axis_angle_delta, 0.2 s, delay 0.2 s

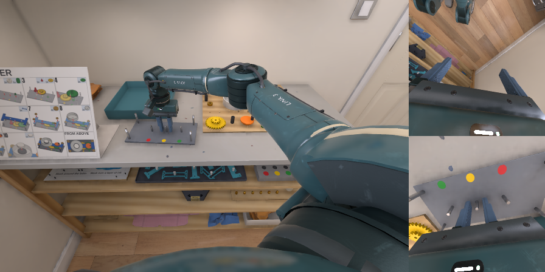R 615 -237 26, 0 -1 -100, 63 78 0, 26. L 290 269 150, 0 0 -100, 0 100 0, 110. Base. Head -36 42. Camera 97 -49 458, 60 -44 -67, -59 -81 0

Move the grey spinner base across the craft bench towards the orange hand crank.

right position: 0.0 0.0 -0.3; gripper: 0.0
base: 0.0 0.0 0.0
